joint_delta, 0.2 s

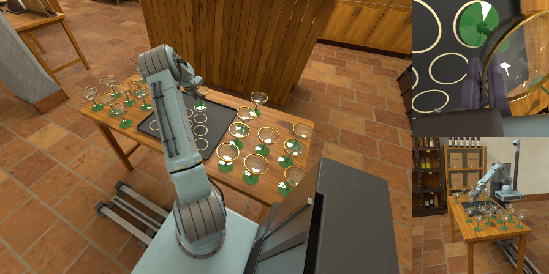R joints 40 53 -23 81 -8 39 -54, 411 -559 102, -7 -38 -92, -16 -91 39, 7. Torso joints 462. Base. Camera -23 117 706, 31 -57 -76, -88 -48 0

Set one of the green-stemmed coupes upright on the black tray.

R500505500501502492505493
